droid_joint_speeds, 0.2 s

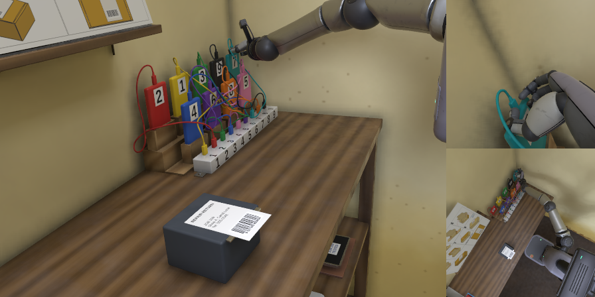R joints 99 42 37 42 19 33 19, 722 -526 216, 96 -9 -25, -7 -99 9, 9, tips 14 24 90, 14 55 92, 5 37 60, -8 33 54. Torso joints 758. Base. Camera 124 652 419, 45 -81 -38, -88 -46 -8

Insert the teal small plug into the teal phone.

[0.62, 0.58, -0.15, 1.14, -0.38, 0.47, 0.02, 0.86, 0.003, 0.007, 0.001, -0.004, -0.005, 0.001, 0.000, 0.000, 0.000, 0.000, 0.000, 0.000, 0.000, 0.000, 0.000, 0.00]
